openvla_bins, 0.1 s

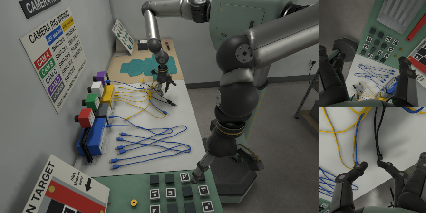R 27 -95 1230, 6 78 62, 60 -52 61, 23, tips 0 -21 145, 23 103 129, 0 20 146, -23 100 131. L 160 166 514, 5 79 62, -91 28 -29, 126, tips 0 76 145, 23 -102 129, 0 -74 147, -23 -102 129. Base. Camera 791, -5 -78 -62

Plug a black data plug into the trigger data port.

137 133 130 128 116 119 46 128 128 128 128 128 128 128 128 128 128 128 128 128 128 128 128 128 128 255 128 128 128 128 128 128 128 128 128 128 128 128 128 128 128
